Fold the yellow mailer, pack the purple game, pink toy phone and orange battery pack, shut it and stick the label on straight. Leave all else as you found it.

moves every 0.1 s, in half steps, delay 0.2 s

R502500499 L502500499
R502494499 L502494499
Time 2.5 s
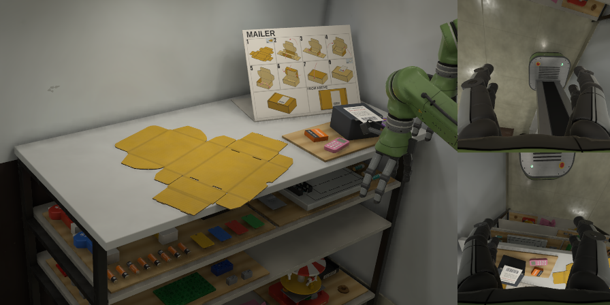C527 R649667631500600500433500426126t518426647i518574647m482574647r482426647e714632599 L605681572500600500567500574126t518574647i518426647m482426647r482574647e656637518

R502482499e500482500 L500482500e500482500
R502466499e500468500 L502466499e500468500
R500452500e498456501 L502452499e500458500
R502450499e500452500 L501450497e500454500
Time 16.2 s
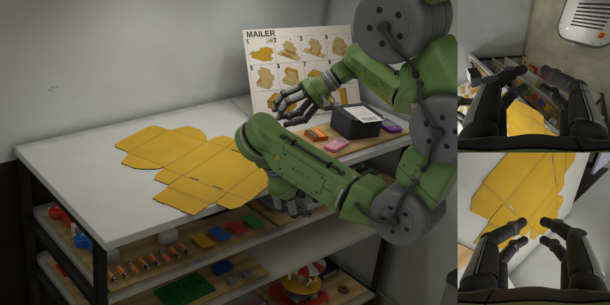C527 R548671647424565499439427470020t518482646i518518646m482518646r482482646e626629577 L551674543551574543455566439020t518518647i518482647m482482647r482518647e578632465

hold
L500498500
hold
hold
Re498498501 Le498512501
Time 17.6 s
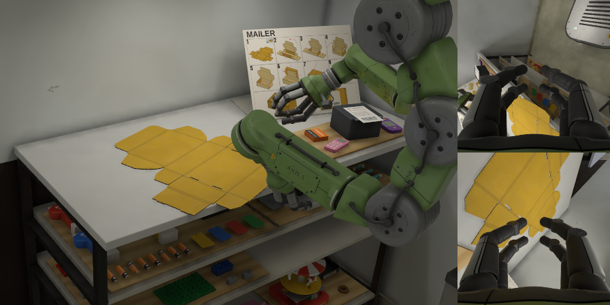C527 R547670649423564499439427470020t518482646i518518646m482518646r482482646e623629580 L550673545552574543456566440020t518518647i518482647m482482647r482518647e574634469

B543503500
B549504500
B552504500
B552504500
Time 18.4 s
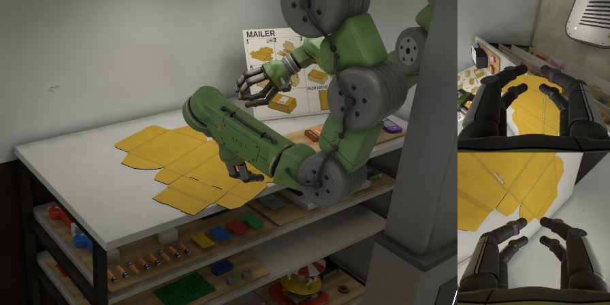C527 R520671679424564499439427470020t518482646i518518646m482518646r482482646e596629610 L523674575552574543456566439020t518518647i518482647m482482647r482518647e548634499

B529502499
B519501500
B509501500
hold
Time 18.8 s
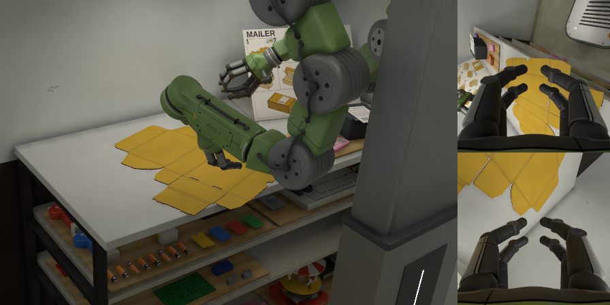C527 R509671691424565499439427470020t518482646i518518646m482518646r482482646e588630619 L512674587552574543456566439020t518518647i518482647m482482647r482518647e539634509

hold
hold
hold
hold
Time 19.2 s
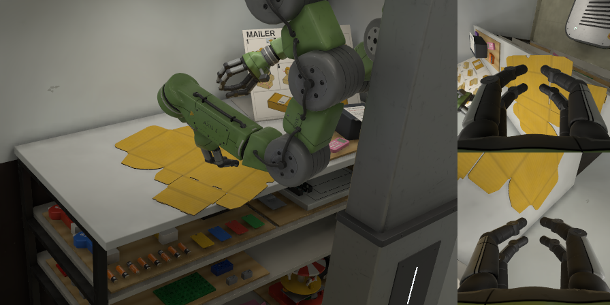C527 R510670690423564499439427470020t518482646i518518646m482518646r482482646e587629620 L513673586552574543456566440020t518518647i518482647m482482647r482518647e539634509

R504528498503490492500 L495530494492508502500
R511552491508480483500 L494558483485514505500
R512562488509476481500 L493572479484518508500
R514564487510476480500 L492576477482520508500
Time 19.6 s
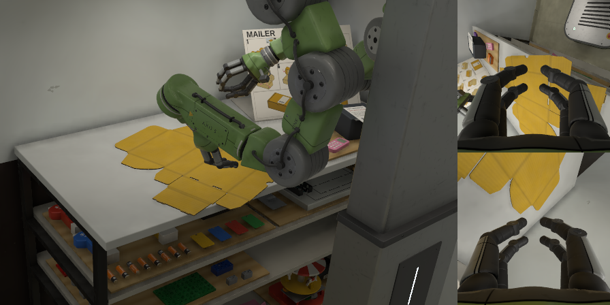C527 R510677690428569495437431463020t518482646i518518646m482518646r482482646e586628622 L512680585553577536452562438020t518518647i518482647m482482647r482518647e536635511

R512564488510476480500 L492574477481518507500
R512566488510476480500 L492568482483516506500
R511562491509478481500 L493550490489512505500
R511554491508482483500 L497532497494506505500
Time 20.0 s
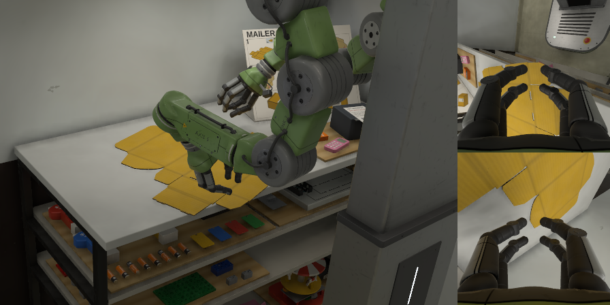C527 R513692687440579488436444447020t518482646i518518646m482518646r482482646e582625626 L510697580553583518441552438020t518518647i518482647m482482647r482518647e531638515

R507538490506488489500 L499522503
R504528489 L501518502
R502522490502498499500 L499508503
R503518492
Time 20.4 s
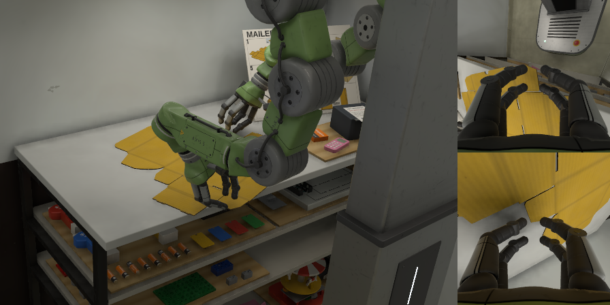C527 R514701686448584486438451439020t518482646i518518646m482518646r482482646e579622629 L509703581552584514438549439020t518518647i518482647m482482647r482518647e529639516

R503514492
Rt500495502
Rt500493503
Rt501492504
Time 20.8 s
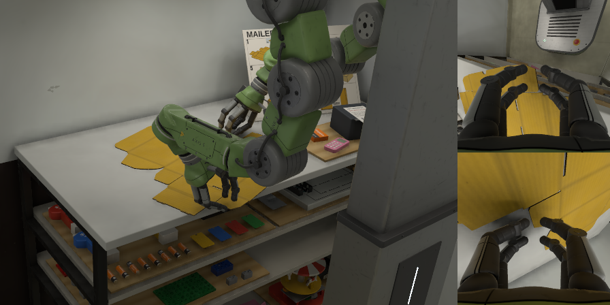C527 R515704686448584486438452438015t518487644i518518646m482518646r482482646e579622630 L509703581552584514438548438020t518518647i518482647m482482647r482518647e529639517

Rt501490504
R503502488t501489505 L501496502
R506496484t501488505 L500494504
R506498480t501489504 L500496509
R506502480t501490503 L499500512
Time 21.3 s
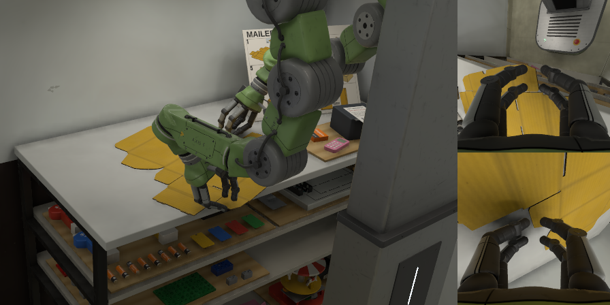C527 R515703685448585486438452438018t518484646i518518646m482518646r482482646e580623628 L509703581552584514438548438020t518518647i518482647m482482647r482518647e529639517

R508506483497500499500 L493500508503500501500
R508508490495500498500 L484498508505500502500
R510508493491500495500 L469498510507500506500
R514508491490502493500t500493501 L451498514510500508500
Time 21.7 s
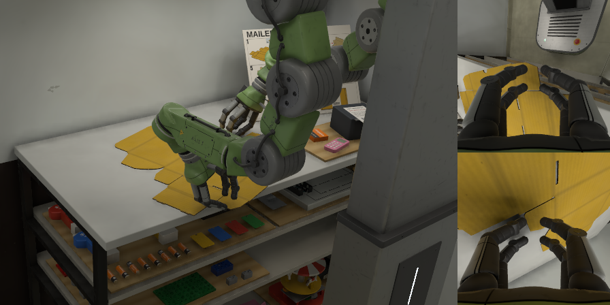C527 R516702682449585485438452439021t519481647i518518646m482518646r482482646e581625626 L509703582552584514438549439020t518518647i518482647m482482647r482516646e528639518

R516510491490502492500 L434494519514498511500r500505501
R515510489487500491500 L417490530517498514500r500510502
R510510489486500489500 L400488542519498518500r500514503
R484508509502500499500t501497501 L488506508499500498500t500499500i500501500m500501500r500518504 B500500500
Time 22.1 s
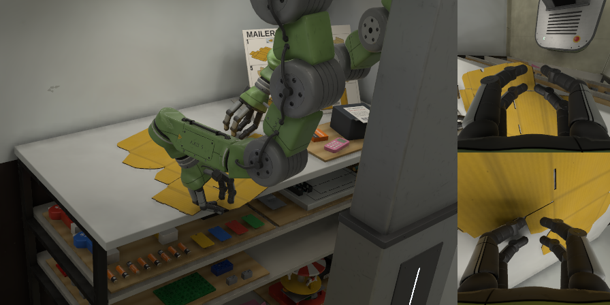C527 R520702680452586480435451442023t518479647i518518646m482518646r482482646e581623628 L506705579551584517436550441020t518518647i518482647m482482647r482507644e528639518

Rt501499500 Lr500526505
Rt500501500 Lr500528505 B500500500
L498498514497496499500r500532506 B500500500
Rt499501500 Lr500536506
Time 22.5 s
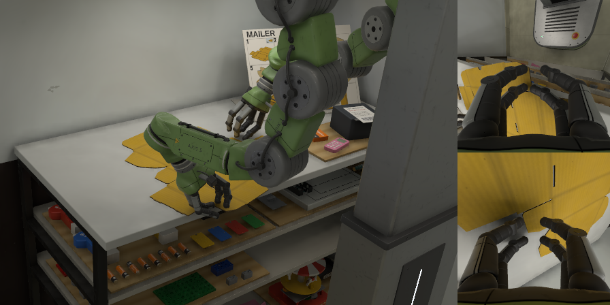C527 R520702680453586480435451442024t519478647i518518646m482518646r482482646e580623629 L504706577551584516435551444019t518517647i518483647m482482647r482500642e527639519

Lr500534505
R500504500t499499501 L492500502r500535506
R504502498501500502500 L496494495r500537506
R504502498502500504500 L500488491r500535506
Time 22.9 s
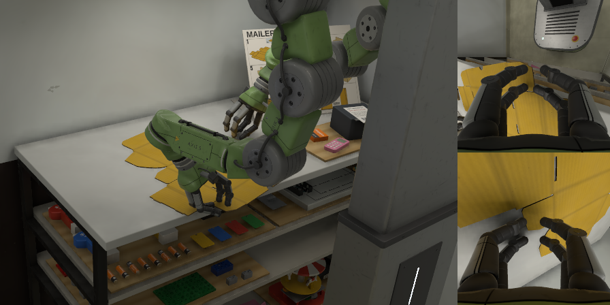C527 R519703681453586480435451442020t518482646i518518646m482518646r482482646e580624628 L506705579552584515436550442019t518517647i518483646m482483647r482508642e529639517

R504502498 L502478490502498499500r500530505
R505502497t500495501 L492458506508496503500r500512501
R507502497501500502500 L480448524513494509500r500483499
R507502497502500504500t501494502 L464464547515492513500r500475498
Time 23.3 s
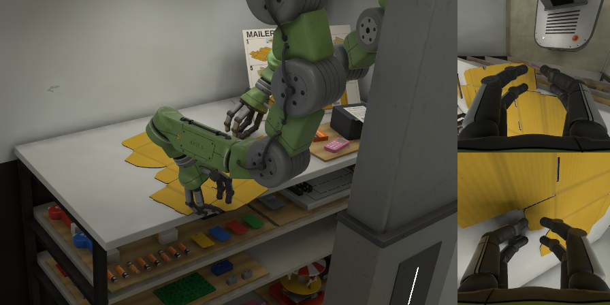C527 R520703681452586480435451442017t518485646i518518646m482518646r482482646e582625627 L505701578551584518436551442019t518517647i518483646m482483647r482544649e531638515

R507502497t501493502 L450488567512492512500r500477498
R505504497 L440500576511494510500r500487498
Rt500493502 L438500577512494512500
L439500574512494512500
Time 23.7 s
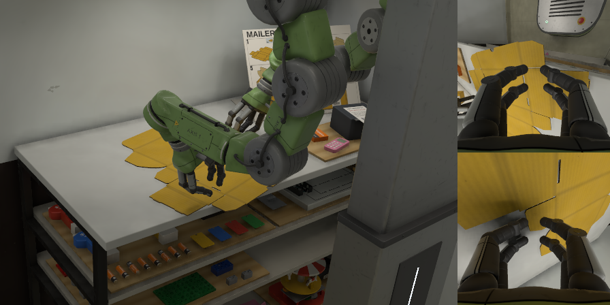C527 R521703681451585481436450441018t519484646i518518646m482518646r482482646e583625626 L494695592541586530434551444019t518517647i518483646m482483647r482520647e525638521

Rt500491503 L439500574514494511500
L440500576514492511500
L440500576513492514500
Rt500490503 L439500574513492514500
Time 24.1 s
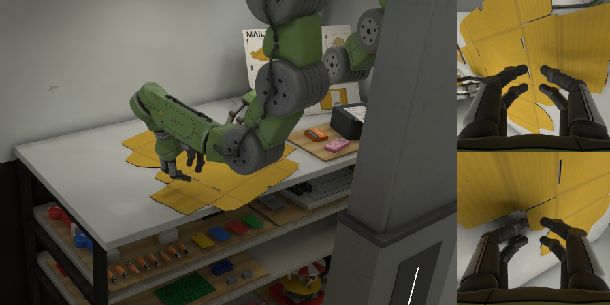C527 R521703681451585481436450441018t519484646i518518646m482518646r482482646e583625626 L482695607534586538433551446019t518517647i518483646m482483647r482518647e515638530

L441500573512492512500
L446502569512494512500
Rt500489503 L453506561509494511500
L470516540506496508500
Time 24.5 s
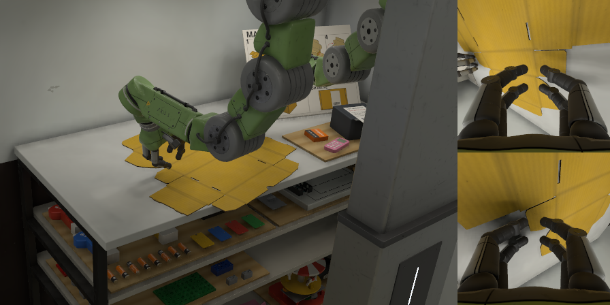C527 R521703681451585481436450441018t519484646i518518646m482518646r482482646e583625626 L469695623525585547432550447019t518517647i518483646m482483647r482518647e506636540

Rt500488503 L487524519
L498530505
L503530501501498502500
L504520498
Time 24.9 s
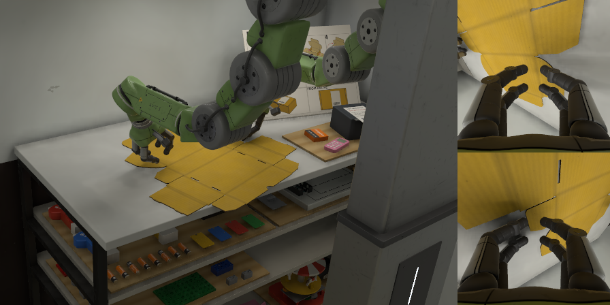C527 R521703681451585481436450441018t519484646i518518646m482518646r482482646e583625626 L463700631521584550431549447019t518517647i518483646m482483647r482518647e503634544

Rt499489504
Lt500503501
hold
R504506498 Lt500504502
